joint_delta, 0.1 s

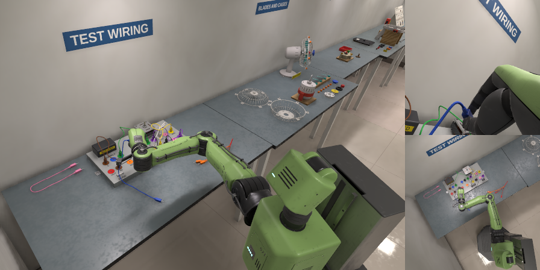R joints 3 80 110 -111 94, 395 -646 190, 6 -69 -72, -10 -73 68, 0, tips 16 37 123, 17 57 125, 7 45 62, -10 44 55. Torso joints 486. Base. Camera 464 313 957, -31 -73 -61, -94 32 9

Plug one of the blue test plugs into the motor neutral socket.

R536474427502592500t504524490i505475488m500500501r500500500
